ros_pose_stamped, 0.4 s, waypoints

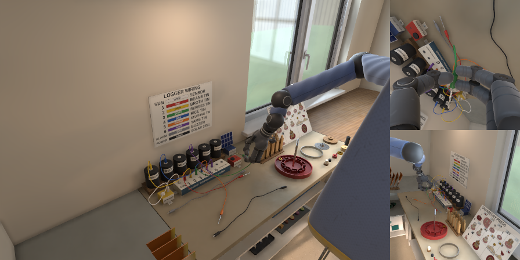R 691 -118 216, 39 22 -89, -87 41 -28, 2, tips 0 -14 159, 15 10 160, -15 11 160. Base. Camera -91 650 937, 76 -45 -46, -52 -85 -3
pose: {position: {x: 0.6908, y: -0.1179, z: 0.2160}, orientation: {x: -0.544, y: 0.807, z: -0.017, w: 0.229}}
gripper: {position: 0.0021}
thumb: {thumb_x: 0.0000, thumb_y: -0.0140, thumb_z: 0.1587}
index: {index_x: 0.0152, index_y: 0.0103, index_z: 0.1601}
middle: {middle_x: -0.0152, middle_y: 0.0109, middle_z: 0.1599}
base: {forward: 0.0000, left: 0.0000, turn_left: 0.000}

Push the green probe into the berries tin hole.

pose: {position: {x: 0.7494, y: -0.1119, z: 0.2338}, orientation: {x: -0.215, y: 0.923, z: 0.081, w: 0.310}}
gripper: {position: 0.0004}
thumb: {thumb_x: 0.0000, thumb_y: 0.0020, thumb_z: 0.1477}
index: {index_x: 0.0152, index_y: -0.0027, index_z: 0.1521}
middle: {middle_x: -0.0152, middle_y: -0.0031, middle_z: 0.1519}
base: {forward: 0.0000, left: 0.0001, turn_left: 0.000}
